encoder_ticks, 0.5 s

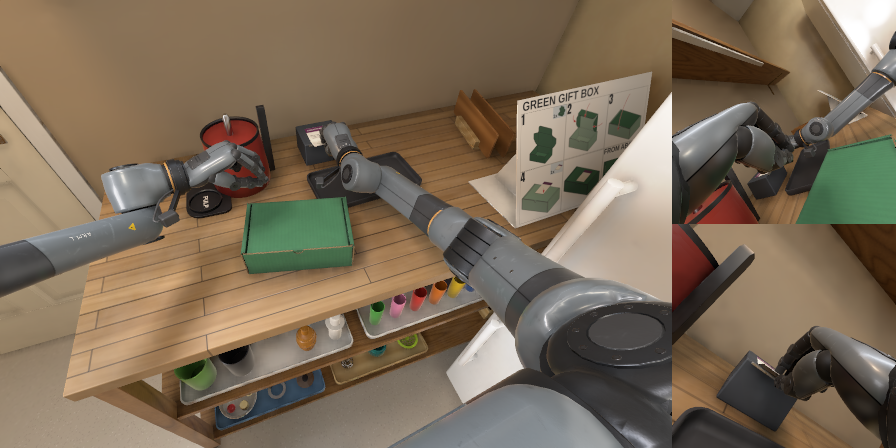R joints 40 33 -28 39 -108 -14 156, 831 -322 88, 76 -10 -64, 64 -5 77, 0, tips 17 39 123, 24 54 124, 6 54 125, -13 41 58. L joints 77 38 -100 69 31 40 59, 643 -93 179, 4 -71 -71, -20 69 -70, 0, tips 16 -41 123, 24 -52 125, 6 -51 124, -13 -41 61. Torso joints 643. Base. Head -24 48. Camera 122 -32 597, 61 -27 -74, -41 -91 0
2507,2427,1730,2496,823,1885,3818,0,17,39,123,24,54,124,6,54,125,-13,41,58,2928,2479,916,2833,2405,2505,2718,0,16,-41,123,24,-52,125,6,-51,124,-13,-41,61,643,0,0,2048,1773,2595

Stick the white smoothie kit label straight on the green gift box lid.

2483,2412,1807,2545,882,1926,3690,0,18,50,119,24,50,122,6,46,121,-13,41,57,2928,2480,916,2836,2405,2503,2718,0,17,-44,122,24,-50,125,6,-51,123,-13,-41,62,643,0,0,2048,1775,2595
